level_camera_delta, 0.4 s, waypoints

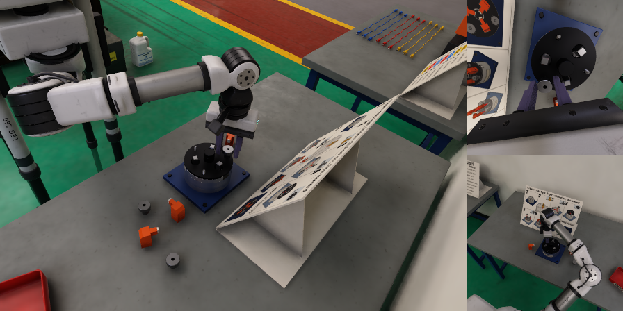R 48 528 540, 0 100 -1, -98 0 22, 33. Base. Camera 1467, 8 71 70, 99 -12 0

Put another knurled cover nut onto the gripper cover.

R500493500500500500507 B500500500
